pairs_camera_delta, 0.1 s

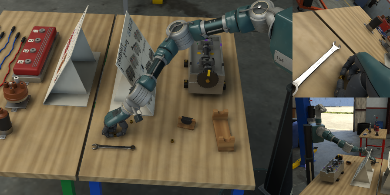R -127 159 1856, -1 77 64, -99 8 -11, 2, tips 18 35 106, 19 59 107, 6 44 69, -10 40 61, -21 40 55. Base. Camera 1308, 0 -77 -64

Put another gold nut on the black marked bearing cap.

position x=+1 y=+1 z=+1 rotation rx=+0.1 ry=+0.1 rz=-0.1 grip=-2 thumb thumb_x=+0 thumb_y=+3 thumb_z=-1 index index_x=+0 index_y=-4 index_z=-1 middle middle_x=+0 middle_y=+0 middle_z=-2 ring ring_x=+0 ring_y=+0 ring_z=-2 little little_x=+0 little_y=+0 little_z=-2 | base forward=+0 left=+0 turn_left=+0.0
